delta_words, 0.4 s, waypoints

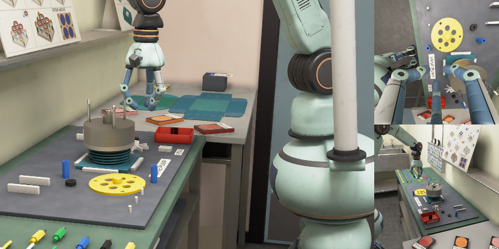R -95 264 1243, -1 100 0, -75 -1 66, 31, tips 0 -24 147, 20 12 147, -21 12 147. Base. Camera 465, 1 24 97, 100 -3 0

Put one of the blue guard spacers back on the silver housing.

R right 28 down 109 near 30 tipnear 1 cw 29 open 1t500499500i501500500m499500501 B500500500
